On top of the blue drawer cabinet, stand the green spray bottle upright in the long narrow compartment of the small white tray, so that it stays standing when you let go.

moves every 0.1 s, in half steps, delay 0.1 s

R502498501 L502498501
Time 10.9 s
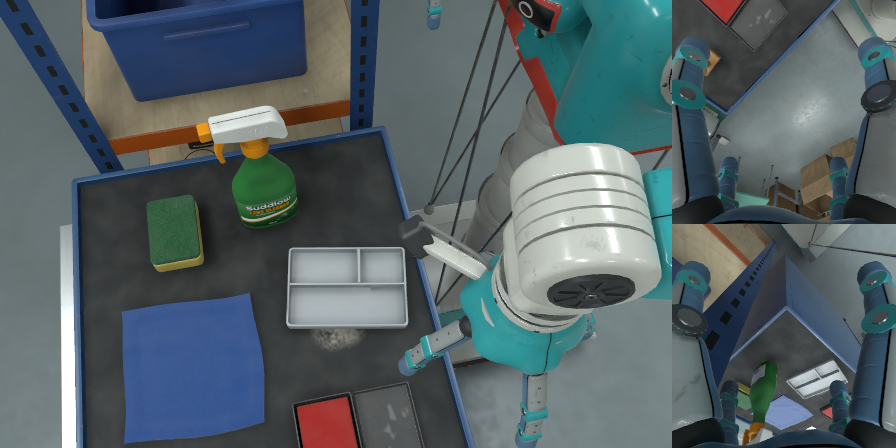C564 R524647405500600499519499402126t500427623i572500623m500572623r428500623e543561466 L531632286500600500481500598126t500573623i573500623m500427623r427500623e603589289

hold
L503498500
L505496497500500503500
L509498495
L513500493500500503500e516510493
L513500493499498504500e519512492
L513502493501500506500e520518488
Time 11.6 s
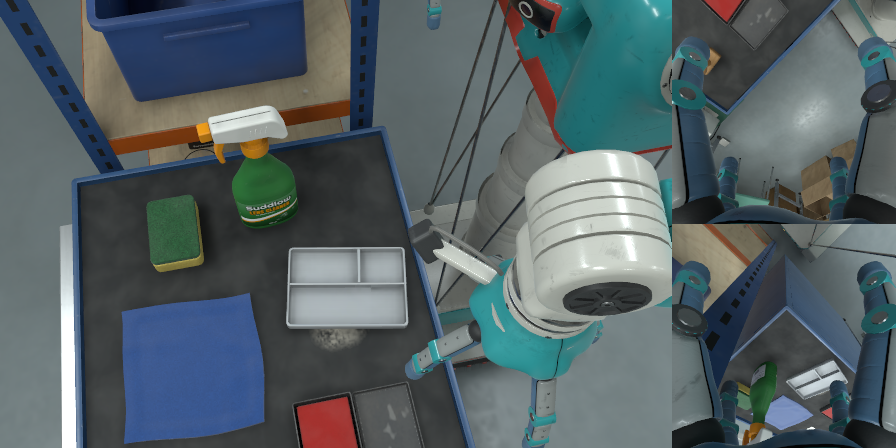C564 R524647405500600499519499402126t500427623i572500623m500572623r428500623e543561466 L532633285498600500481500598126t500573623i573500623m500427623r427500623e605591288

L515504494501500506500e521522484
L514506496502502507500e521526481
L511510499502504507500e516532480
L507514503502504507500e512536479
L502516507502506507500e508538478
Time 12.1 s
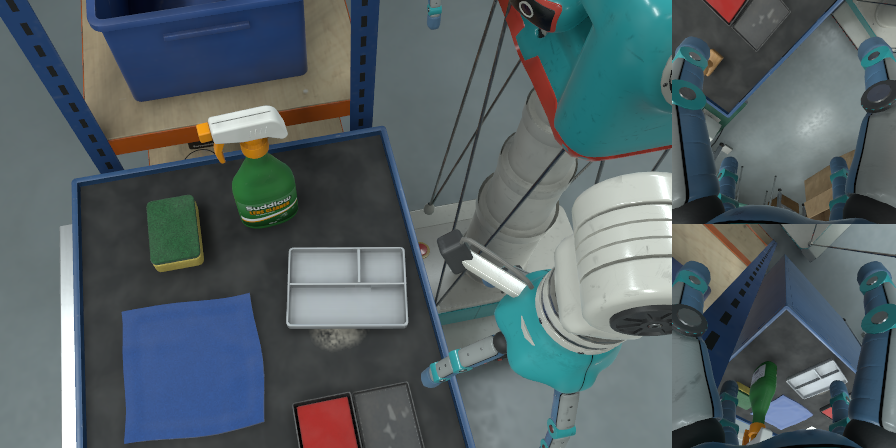C564 R524647405500600499519499402126t500427623i572500623m500572623r428500623e543561466 L535635283492600501483497598126t500573623i573500623m500427623r427500623e610598283

L497516513502508507500e500540477
L492516519501512506500e493542477
L486516524499514507500e485540477
L479514532499516507500e478538480
L476510540498518509500e471536482
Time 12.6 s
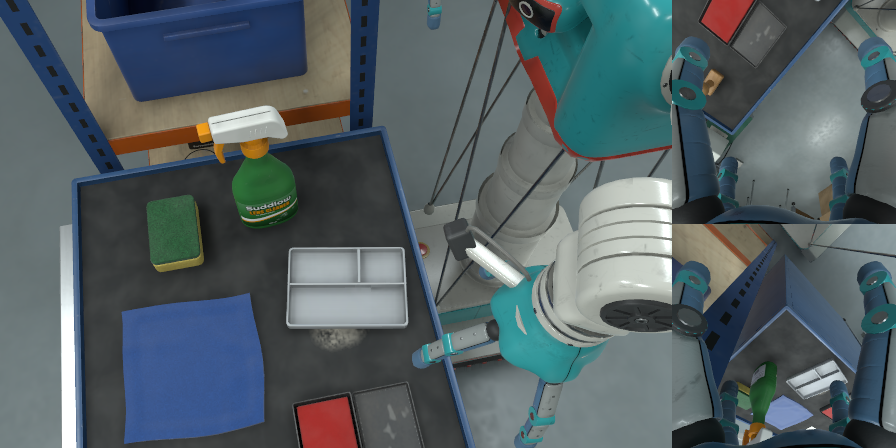C564 R524647405500600499519499402126t500427623i572500623m500572623r428500623e543561466 L534640287486599503492496600126t500573623i573500623m500427623r427500623e610609277

L472508544497520507500e464532484
L471504549494522508500e459526487
L470500553492522509500e455518492
L470496556491522508500e454514494
L473492555490522510500e450508498
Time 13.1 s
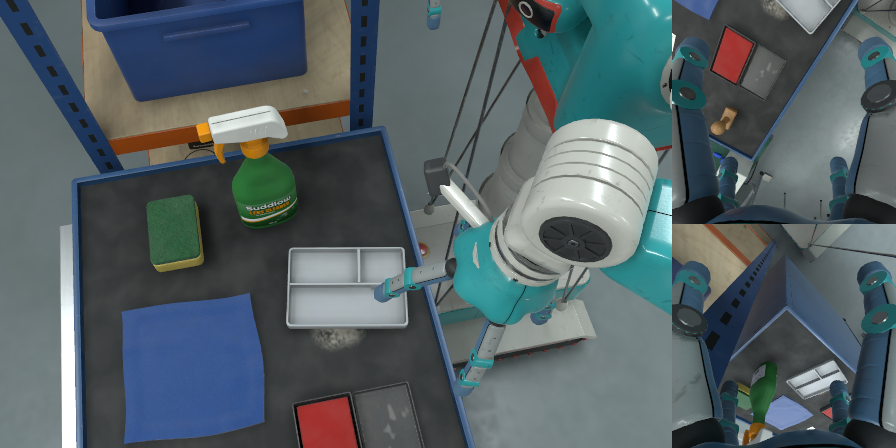C564 R524647405500600499519499402126t500427623i572500623m500572623r428500623e543561466 L525642301478598502513501599126t500573623i573500623m500427623r427500623e597617273

L476490555490522510500e453504501
L479490552488520508500e455494505
L483488550488520508500e458490507
L485486547488518508500e462488508
L487486541489516507500e465490508
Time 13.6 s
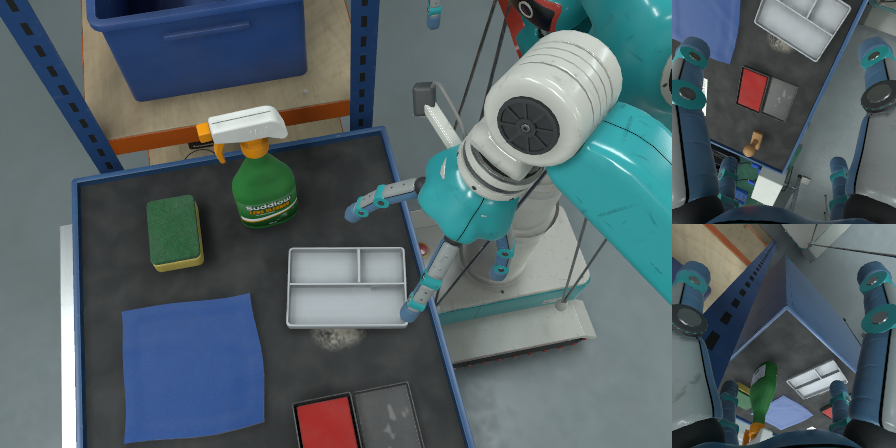C564 R524647405500600499519499402126t500427623i572500623m500572623r428500623e543561466 L519640314471596496530513595126t500573623i573500623m500427623r427500623e586617274

L492488535489514507500e471492507
L495490529491510505500e479488506
L497490523493508505500
L497492516495506503500
L499494507
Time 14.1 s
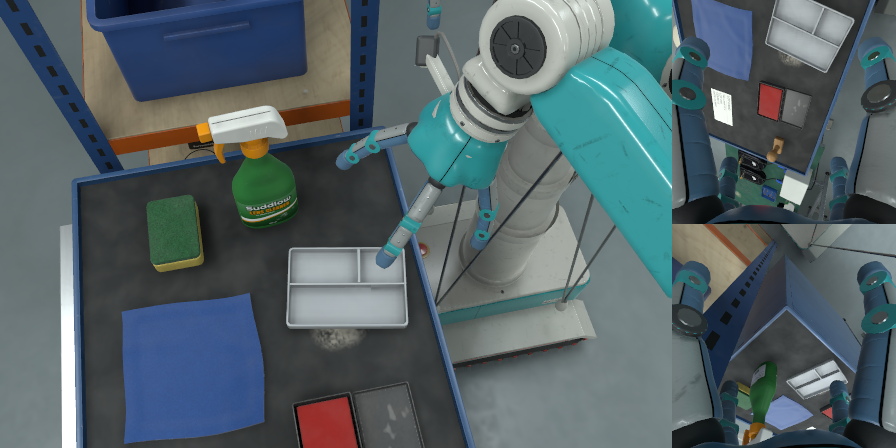C564 R524647405500600499519499402126t500427623i572500623m500572623r428500623e543561466 L516637323464593491540524588126t500573623i573500623m500427623r427500623e578613276

hold
L502498501
hold
hold
hold
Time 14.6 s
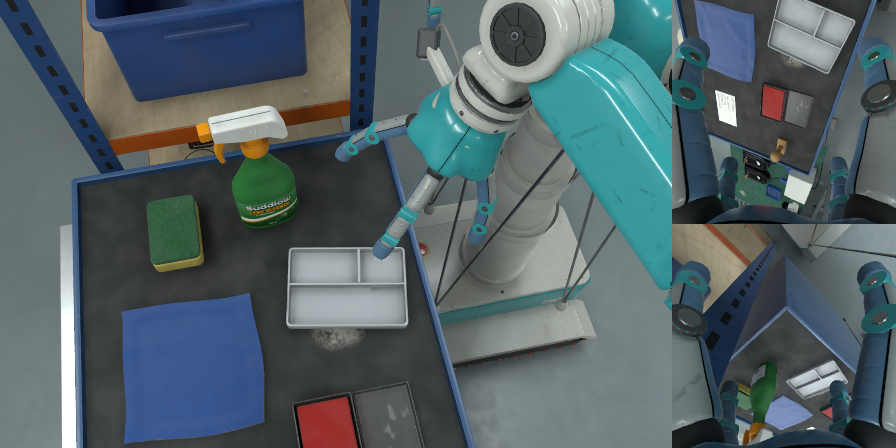C564 R524647405500600499519499402126t500427623i572500623m500572623r428500623e543561466 L516637324464593490540525588126t500573623i573500623m500427623r427500623e578613276

hold
L503496500
hold
L502496501
L502496501
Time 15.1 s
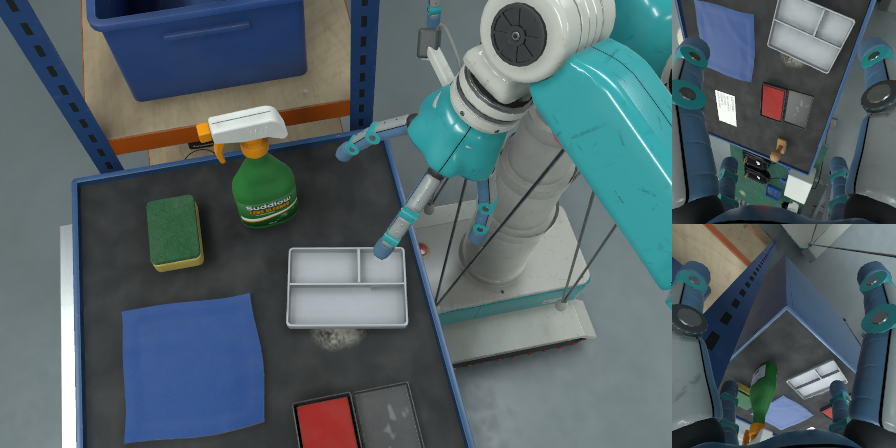C564 R524647405500600499519499402126t500427623i572500623m500572623r428500623e543561466 L516637324464593491540525588126t500573623i573500623m500427623r427500623e578613276

hold
hold
L489500514t500492500i491500500m500509500r509500500
L471502530t500488500i488500500m500512500r512500500
L451504545499502502500t500489500i489500500m500511500r511500500
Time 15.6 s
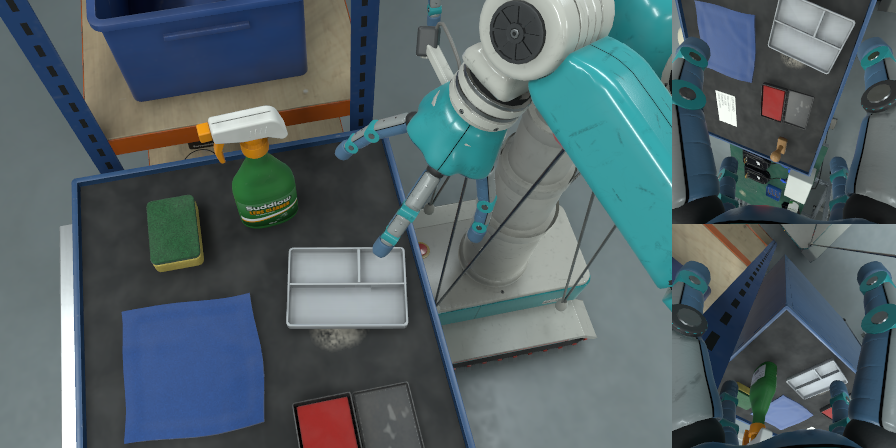C564 R524647405500600499519499402126t500427623i572500623m500572623r428500623e543561466 L515637325464593491540525588126t500571623i571500623m500429623r429500623e576614277

L439506556497502500500t500491499i490500499m500510499r510500499
L432508566t500494500i489500500m500511500r511500500
L431508570t500495500i489500500m500511500r511500500e418488554
L431506570t500495500i495500500m500505500r505500500e432478556
L430506567499502502500t500494500i495500500m500505500r505500500e434484560
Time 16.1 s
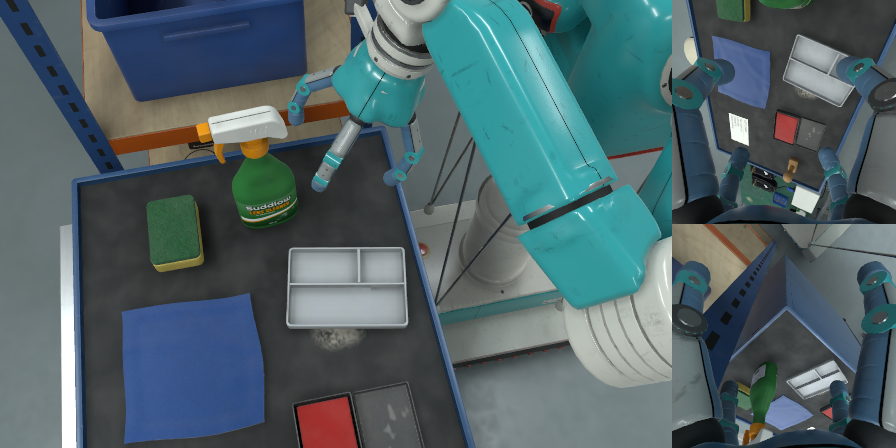C564 R523647405500600499519499402126t500427623i572500623m500572623r428500623e543561466 L498639341464593490541525588096t500556623i553500623m500447623r447500623e553614288

L435506561t500494500i499500500m500501500r501500500
L444506553t500497500i488500499m500512499r512500499
L458504543499500502500t500501500i498500500m500502500r502500500
L472500531t500499500i496500500m500504500r504500500
L487498516t500497500i504500500m500496500r496500500
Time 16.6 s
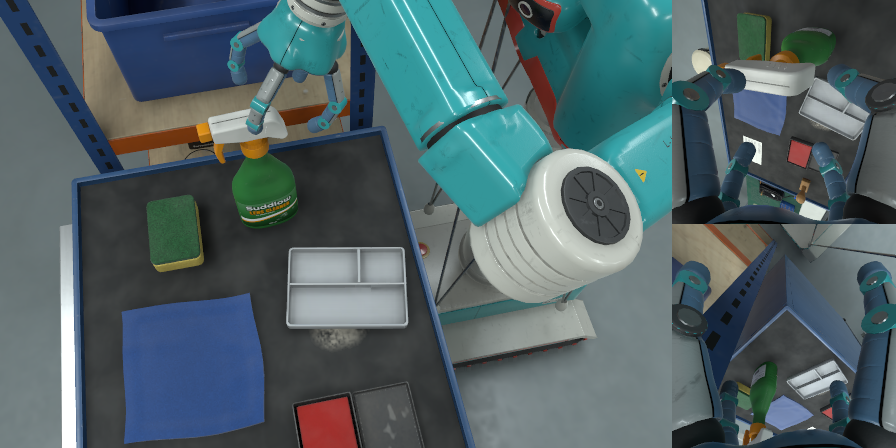C564 R523647405500600499519499402126t500427623i572500623m500572623r428500623e543561466 L482641356464593489542526587081t500550623i544500623m500456623r456500623e538612303

L497498503
Lt500498500
Li501500500m500499500r499500500
L502498501t500496500i495500500m500505500r505500500
L497506500t500495500
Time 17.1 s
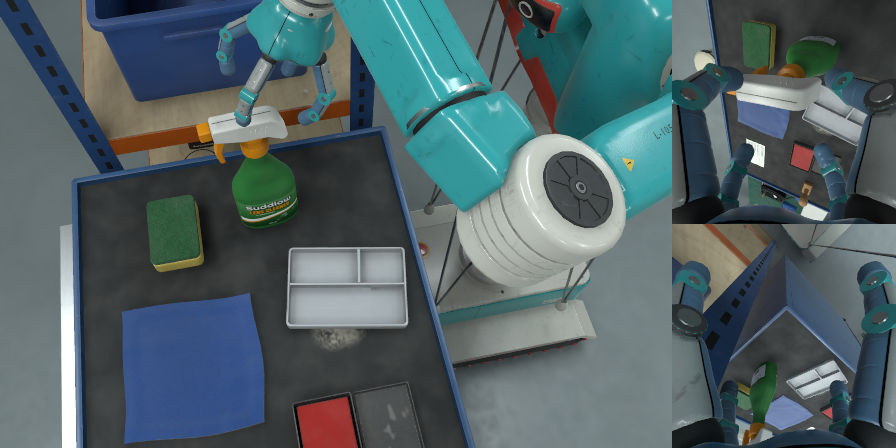C564 R524647405500600499519499402126t500427623i572500623m500572623r428500623e543561466 L480642358464593489542527587082t500548623i548500623m500452623r453500623e536612305

L493516497500502500500t500495500i495500500m500505500r505500500
L490526497t500495500i495500500m500505500r505500500
L490532497t500495500i495500500m500505500r505500500
L491534498t500495500i495500500m500505500r505500500
L493532497t500495500i495500500m500505500r505500500
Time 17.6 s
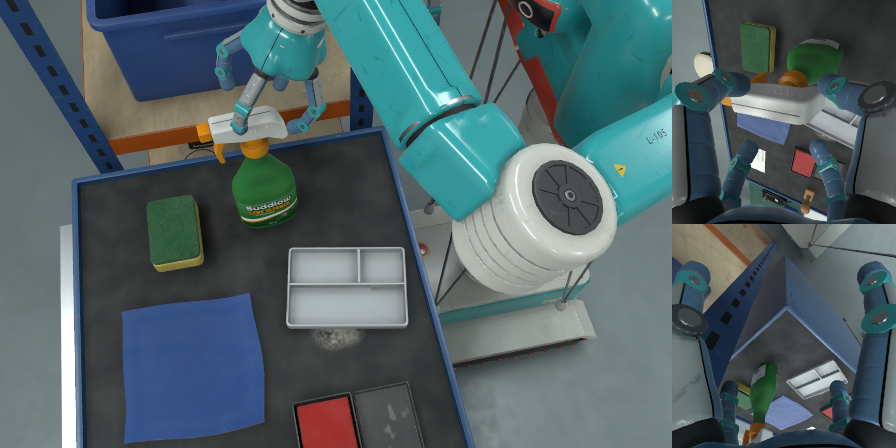C564 R524647405500600499519499402126t500427623i572500623m500572623r428500623e543561466 L477647358464593489542527587068t500541623i541500623m500459623r459500623e536615305

L496522499t500495500i495500500m500505500r505500500
L498512499t500495500i495500500m500505500r505500500
L500504500t500495500i495500500m500505500r505500500
Lt500495500i495500500m500505500r505500500
Lt500495500i495500500m500505500r505500500
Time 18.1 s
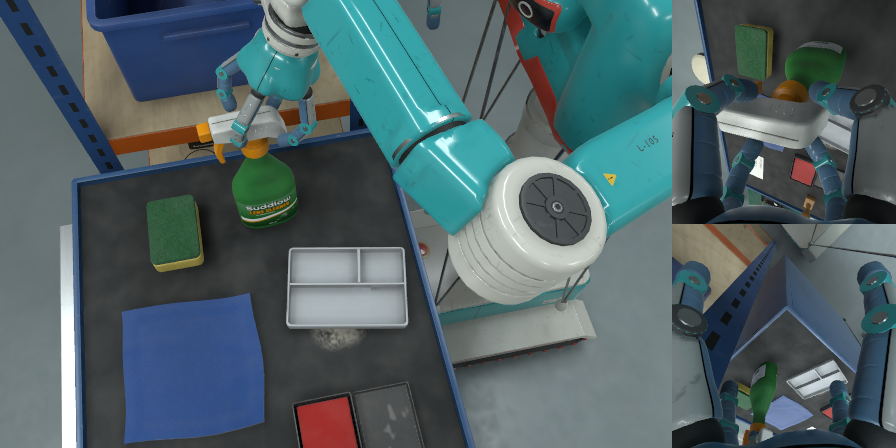C564 R524647405500600499519499402126t500427623i572500623m500572623r428500623e543561466 L476653357464593489542527587054t500533623i534500623m500466623r466500623e535618304

Lt500495500i495500500m500505500r505500500
Lt500495500i495500500m500505500r505500500
Lt500495500i495500500m500505500r505500500
Lt500495500i495500500m500505500r505500500
Lt500495500i495500500m500505500r505500500
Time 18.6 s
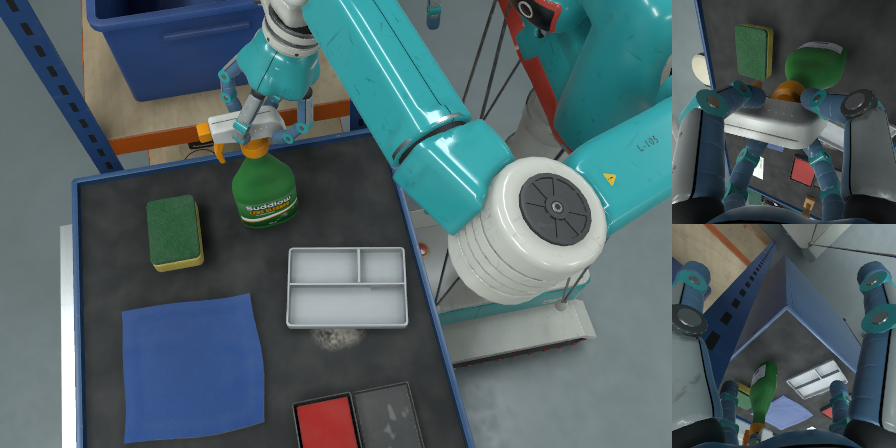C564 R524647405500600499519499402126t500427623i572500623m500572623r428500623e543561466 L476653357464593489542527587039t500525623i526500623m500473623r473500623e535618304

Lt500499500i495500500m500501500r501500500
Li498500500
Lt500490495i487500494m500514494r514500494
Lt500480490i476500487m500527486r528500486
Lt500475485i467500479m500535478r535500478
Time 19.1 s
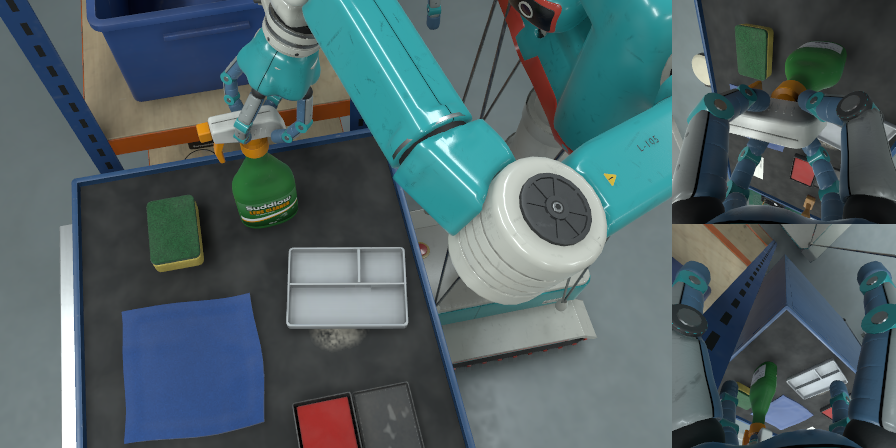C564 R524647405500600499519499402126t500427623i572500623m500572623r428500623e543561466 L476653357464593489542527587035t500523623i523500623m500475623r475500623e535618304

Lt500476487m500533480r533500480
Lt500477487i469500481
hold
hold
hold
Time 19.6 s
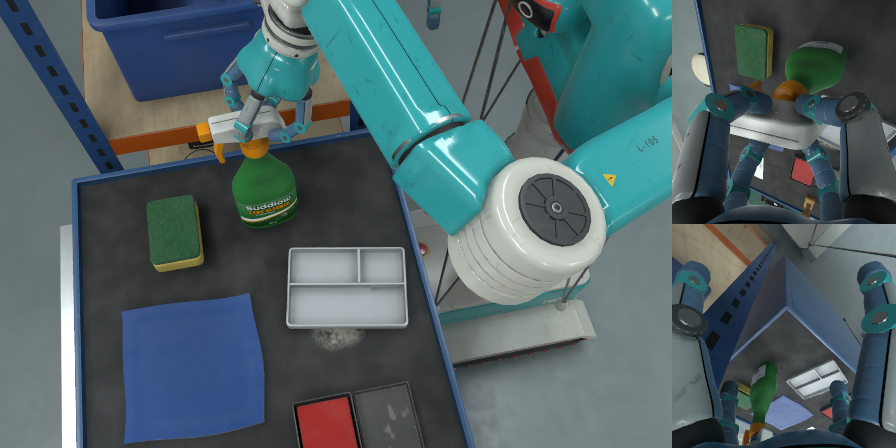C564 R524647405500600499519499402126t500427623i572500623m500572623r428500623e543561466 L476653357464593489542527587031t500521622i521500622m500477622r477500622e535618304

hold
L504494501
hold
hold
hold
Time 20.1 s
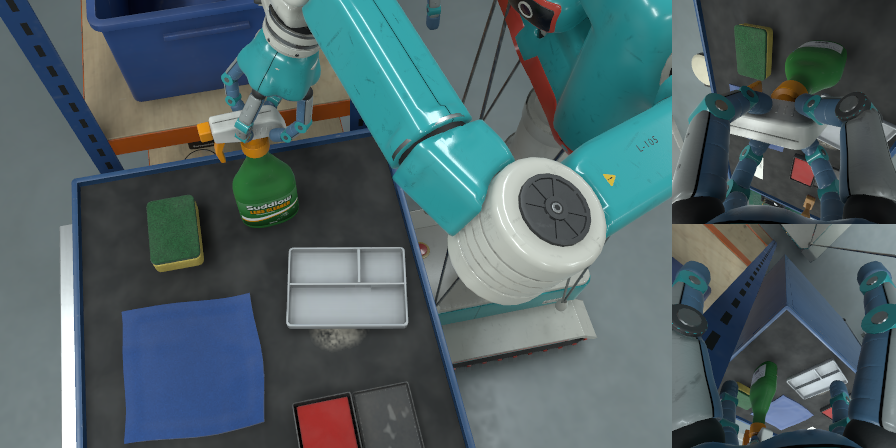C564 R523647405500600499519499402126t500427623i572500623m500572623r428500623e543561466 L476653357464593489542527587031t500521622i521500622m500477622r477500622e535618304

L502480501
L504466498
L513454487500504500500
L527450470500508500500
L539456452500512500500
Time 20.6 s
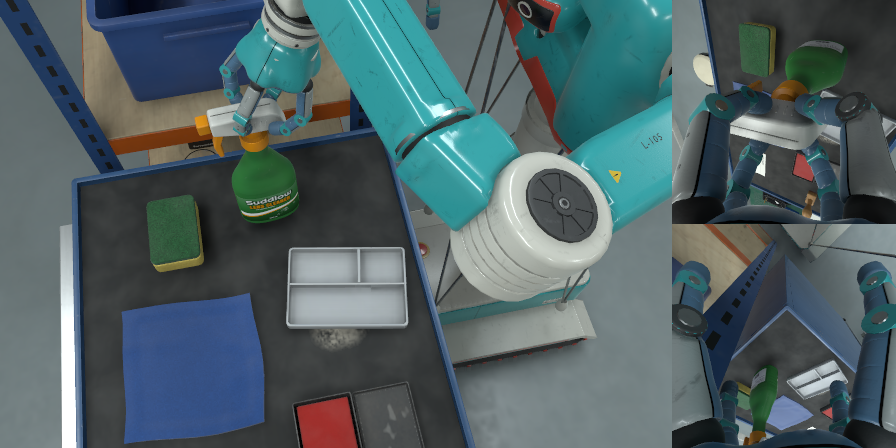C564 R523647405500600499519499402126t500427623i572500623m500572623r428500623e543561466 L477647355464593490544526586031t500521622i521500622m500477622r477500622e538615302

L550466438500514500500
L557480430500516500500
L557488426500516500500
L559494424500516500500
L557498426500516500500
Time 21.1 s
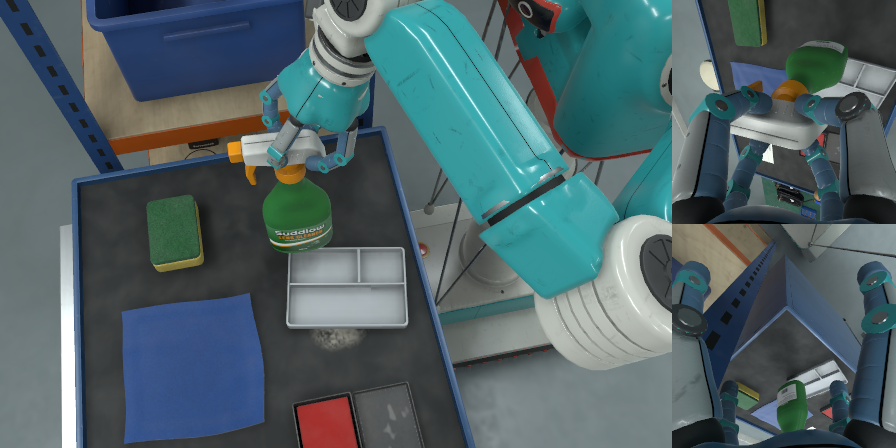C564 R523647405500600499519499402126t500427623i572500623m500572623r428500623e543561466 L489642339463593495555526579031t500521622i521500622m500477622r477500622e552615288

L553506435500516500500
L546512442500514500500
L535514456500512500500
L525512469500510500500
L515506484500506500500
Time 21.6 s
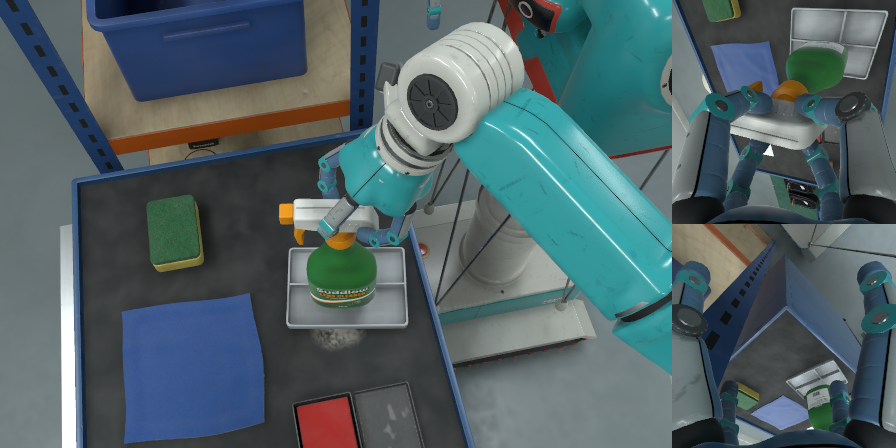C564 R524647404500600499519499402126t500427623i572500623m500572623r428500623e543561466 L502646321462593500566527570031t500521622i521500622m500477622r477500622e576617276

hold
hold
hold
L502494501t500478488i469499480m499533480r533499479
Lm499533480
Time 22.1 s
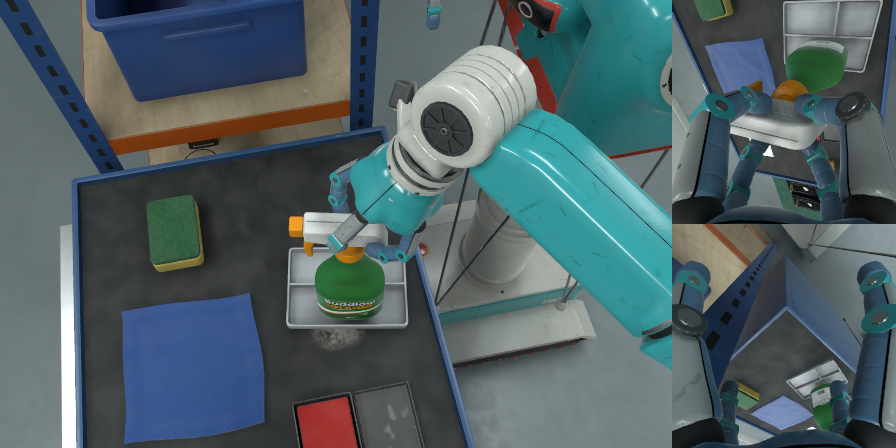C564 R523647405500600499519499402126t500427623i572500623m500572623r428500623e543561466 L503647320463593501567526569031t500521622i521500622m500477622r477500622e578617275

L502496501m499533480
Lm499533479
Li469499480m499533479
L503494500i469499480m499533479
Li469499480m499533479r533499479
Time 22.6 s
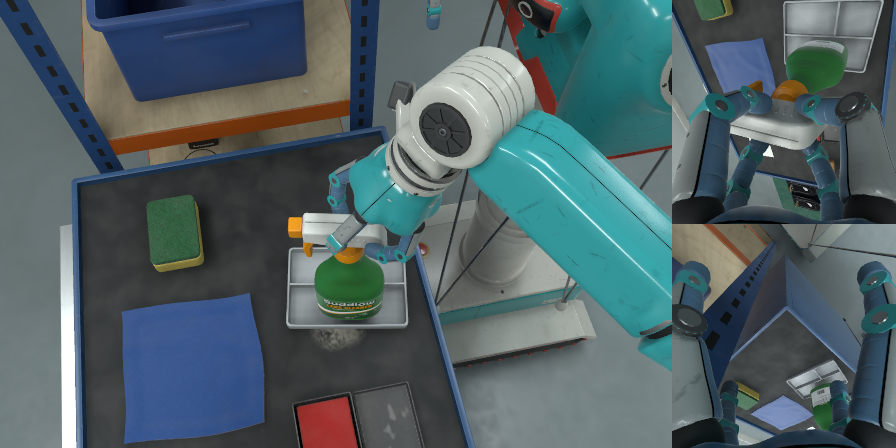C564 R523647405500600499519499402126t500427623i572500623m500572623r428500623e543561466 L503647320463593501567526569031t500521622i521500622m500477622r477500622e577617275

Li469499480m498533479r533499479
L502496501i469499480m498533479r533499479
L503500503500498500500i469499480m498533479r533499479
L503502503i469499480m498533479r533499479
L503502503500498500500i469499480m498533479r533499479
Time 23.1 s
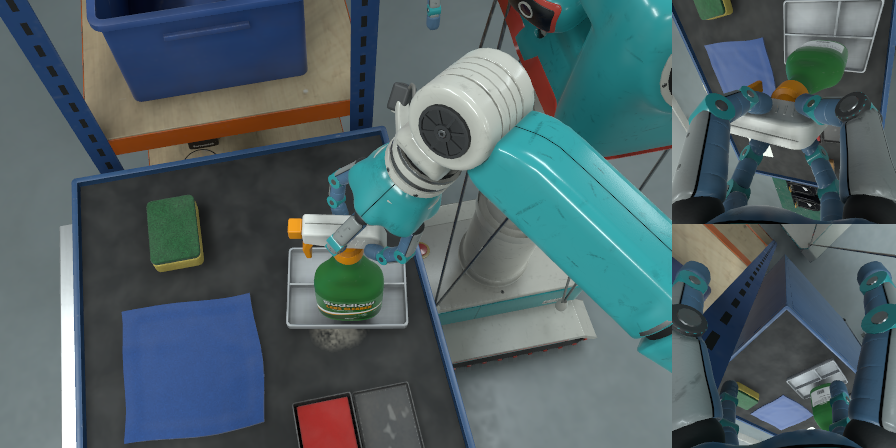C564 R523647405500600499519499402126t500427623i572500623m500572623r428500623e543561466 L503648320463593501567526570031t500521622i521500622m500477622r477500622e577618275

L503502503i469499480m498533479r533499479
L503504503i469499480m498533479r533499479
L502506501i469499480m498533479r533499479
L503506500i469499480m498533479r533499479
L503504500i469499480m498533479r533499479
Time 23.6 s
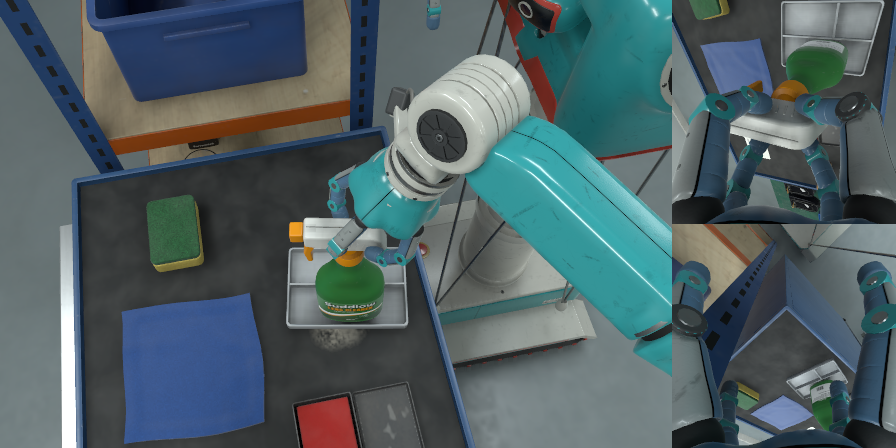C564 R524647405500600499519499402126t500427623i572500623m500572623r428500623e543561466 L503650320463593500566526570031t500521622i521500622m500477622r477500622e577618275

L502504501i469499480m498533479r533499479
L503502503i469499480m498533479r533499479
L503500503i469499480m498533479r533499479
L503500500i469499480m498533479r533499479
Li469499480m498533479r533499479
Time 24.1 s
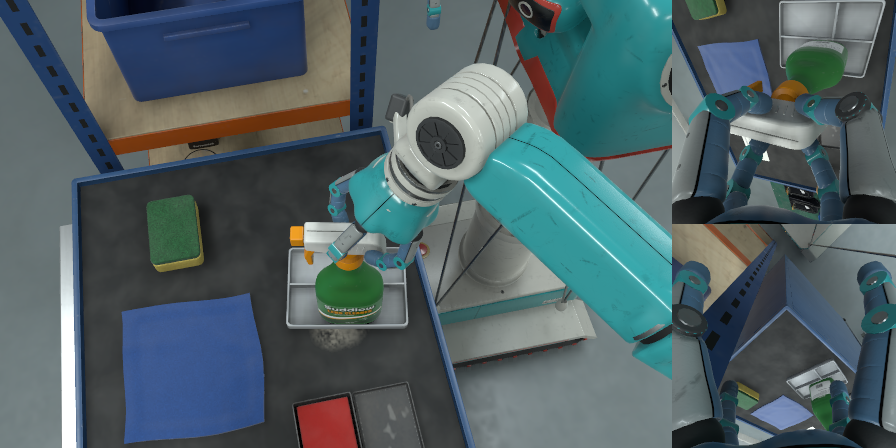C564 R524647405500600499519499402126t500427623i572500623m500572623r428500623e543561466 L503652320463593500566527570031t500521622i521500622m500477622r477500622e578619275

Li469499480m498533479r533499479
Li469499480m498533479r533499479
Li469499480m498533479r533499479
L500502500t500489495i483499492m499518492r518499492
L500500500t500499500i499500500m500501500r501500500
L502498501t500501500i501500500m500499500r499500500
Lt500502500i503500500m500497500r497500500
L500496500t500503500i503500500m500497500r497500500
Lt500509500i509500500m500492500r492500500
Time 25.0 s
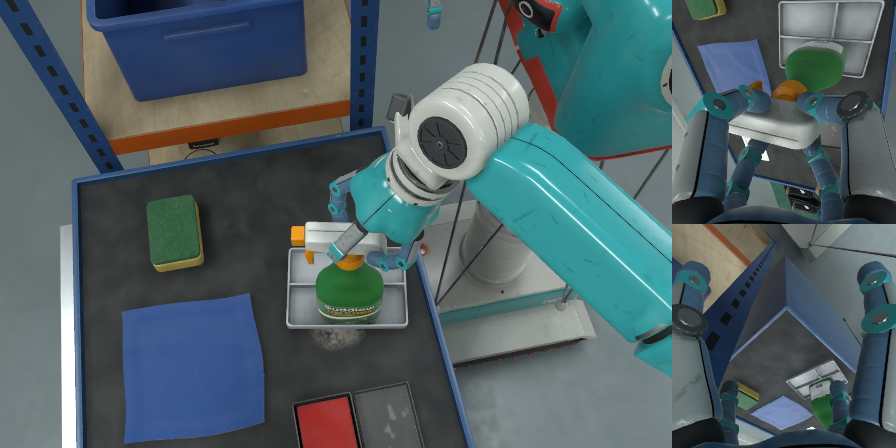C564 R524647405500600499519499402126t500427623i572500623m500572623r428500623e543561466 L503652320463593500566526570035t500523623i524500623m500475623r474500623e578619275

Lt500519500i519500500m500482500r482500500
L502494501t500525500i525500500m500477500r477500500
L504484501t500527500i527500500m500473500r473500500
L509470502t500521500i523500500m500478500r478500500
L514454501t500513500
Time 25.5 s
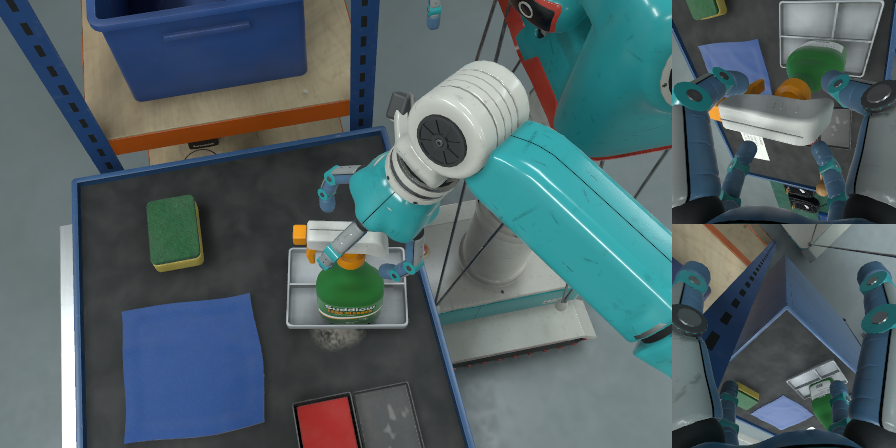C564 R524647405500600499519499402126t500427623i572500623m500572623r428500623e543561466 L503651320463593500566526570083t500549623i547500623m500452624r452500624e578618275

L520436501
L534434499
L557448500
L571464501
L571476501
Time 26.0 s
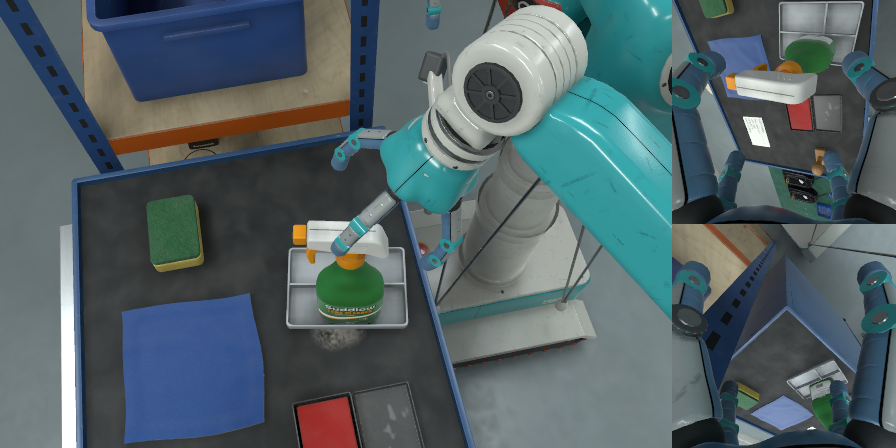C564 R523647405500600499519499402126t500427623i572500623m500572623r428500623e543561466 L512637320463593500566526570110t500562623i562500623m500439623r438500623e583613275

L558486501
L543490501
L527494501
L513496500
L503498500500498500500
